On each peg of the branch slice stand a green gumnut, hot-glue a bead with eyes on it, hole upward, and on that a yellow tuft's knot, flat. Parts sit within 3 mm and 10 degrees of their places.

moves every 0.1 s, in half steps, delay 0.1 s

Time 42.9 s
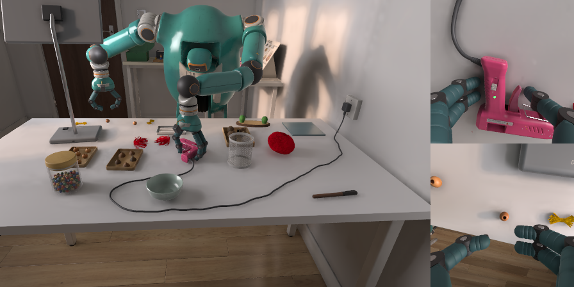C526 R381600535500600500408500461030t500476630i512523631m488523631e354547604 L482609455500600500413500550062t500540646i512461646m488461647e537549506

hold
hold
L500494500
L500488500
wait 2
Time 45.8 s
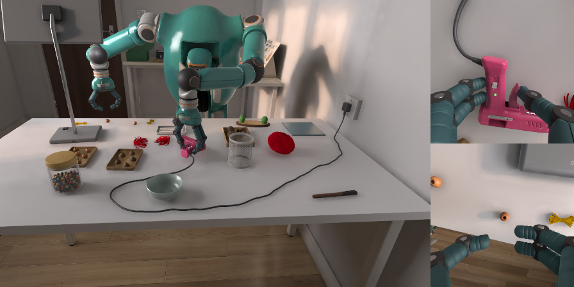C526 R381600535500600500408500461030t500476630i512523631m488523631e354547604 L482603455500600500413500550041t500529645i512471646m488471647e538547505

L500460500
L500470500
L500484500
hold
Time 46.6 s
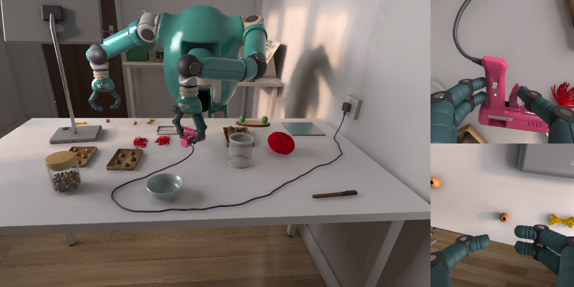C526 R381601534500600500408500461030t500476630i512523631m488523631e354548603 L481591454497600498413498549041t500529645i512471646m488471647e540541503

R500528487 L483426471492500516500e505476491
R502532488 L479418463489500519500e501472490
R503532492 L480428461488498521500e503474492
R500526494 L484442467490498517500
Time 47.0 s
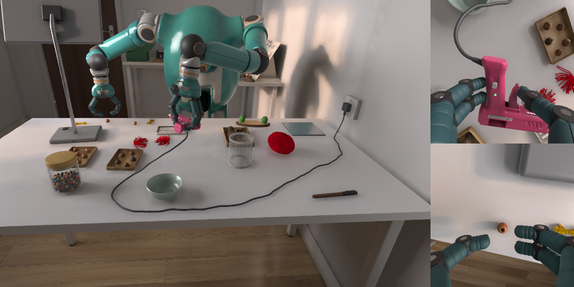C526 R382607532500600500408500461030t500476630i512523631m488523631e355550601 L477576447485598491414491549041t500529645i512471646m488471647e541537501

R501520496 L489462477493498514500
L494480487
R500502500
hold
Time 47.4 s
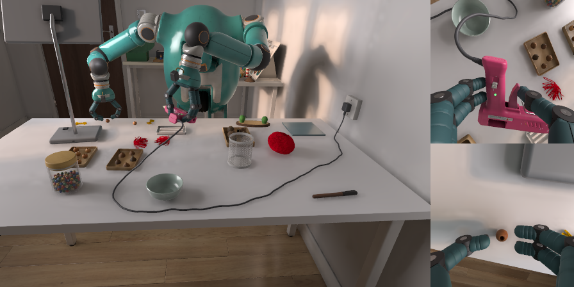C526 R382610531500600500408500461030t500476630i512523631m488523631e356552601 L475569443476596487414486549041t500529645i512471646m488471647e541534500

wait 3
R500504500
R500508500
R500508500
R500508500
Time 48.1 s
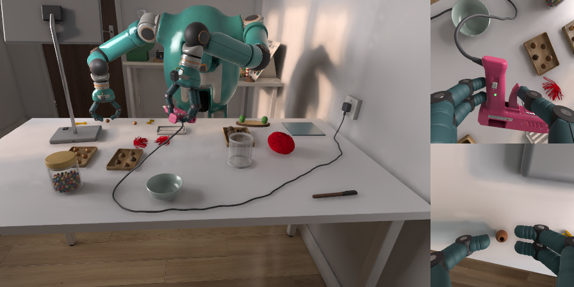C526 R382611531500600500408500461030t500476630i512523631m488523631e356553601 L475569443477596487414486549041t500529645i512471646m488471647e541534500

R500508500
R500508500
R500508500
R500508500
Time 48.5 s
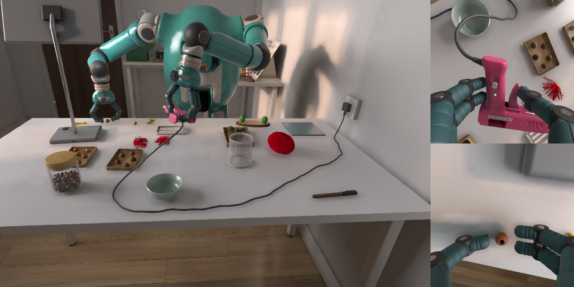C526 R382613531500600500408500461030t500476630i512523631m488523631e356553601 L475569443477596487414486549041t500529645i512471646m488471647e541534500

R500508500
R500508500
R500506500
R500500500
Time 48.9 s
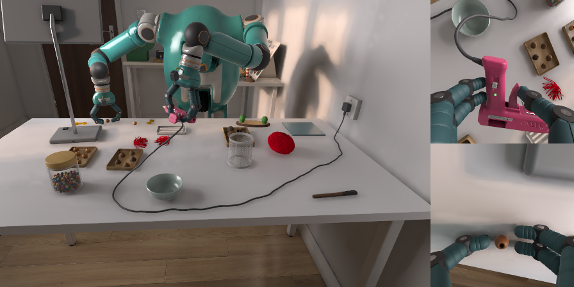C526 R382615531500600500408500461030t500476630i512523630m488523630e357554601 L475569443476596487414486549041t500529645i512471646m488471647e541534500

hold
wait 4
Rt500505500i500495500m500495500
hold
Ri500495500m500495500
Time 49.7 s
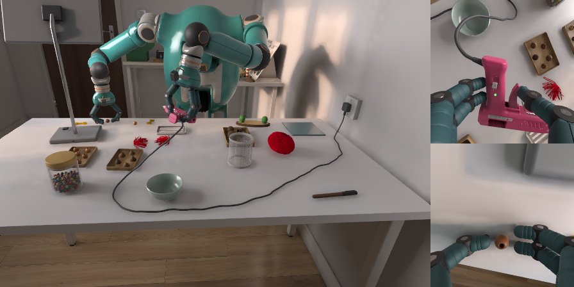C526 R382614531500600500408500461026t500478630i512521631m488521631e357554601 L475569443477596487414486549041t500529645i512471646m488471647e541534500

Rt500503500i500495500m500495500
Ri500495500m500495500
Rt500502500i500495500m500495500
Rt500503500i500495500m500495500
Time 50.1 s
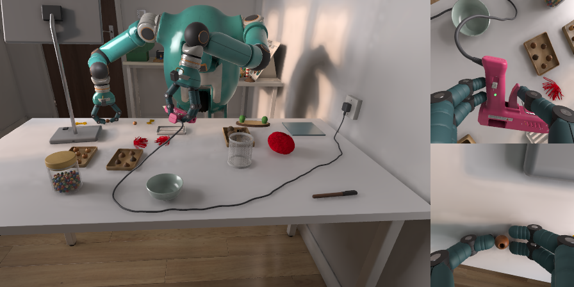C526 R382614531500600500408500461016t500482630i512515631m488515631e357554601 L475569443477596487414486549041t500529645i512471646m488471647e541534500

Rt500504500i500495500m500495500
Rt500504500i500495500m500495500
Rt500499500i500495500m500501500
Ri500495500m500501499
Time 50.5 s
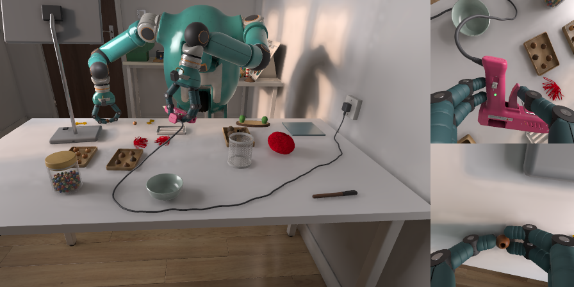C526 R382614531500600500408500461009t500484630i512510631m488512631e357554601 L475569443477596487414486549041t500529645i512471646m488471647e541534500

Rt500501499i500500499m500498499
Rt500504498i500500499m500496499
Rt500506498i500500499m500495499
R500498500
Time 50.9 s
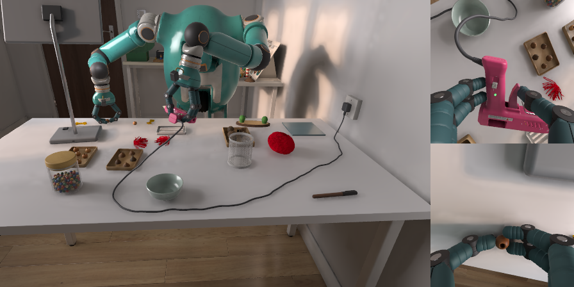C526 R382614531500600500408500461009t500484629i512509630m488512631e357554601 L475569443477596487414486549041t500529645i512471646m488471647e541534500

R500494500i500498499
R500486500m500495498
R500476500i500497499m500495497
R500470500
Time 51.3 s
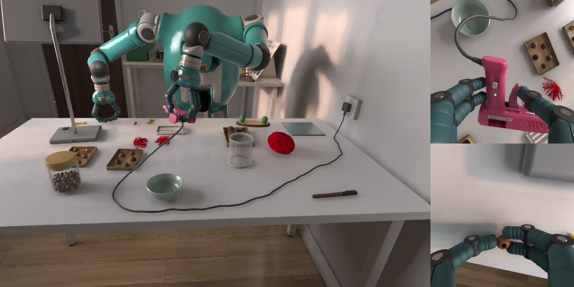C526 R382612531500600500408500461007t500485629i512508630m488512631e356553601 L475569443477596487414486549041t500529645i512471646m488471647e541534500

R500466500i500498499
R499464502m500495497
R500472500
R500482500t500504498
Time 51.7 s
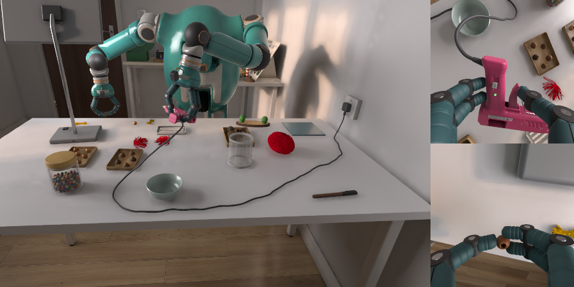C526 R382605531500600500408500461007t500485630i512508630m488512631e355550601 L475569443477596487414486549041t500529645i512471646m488471647e541534500

R500490500
Rm500494497
hold
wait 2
Rt500505498 Le513478494
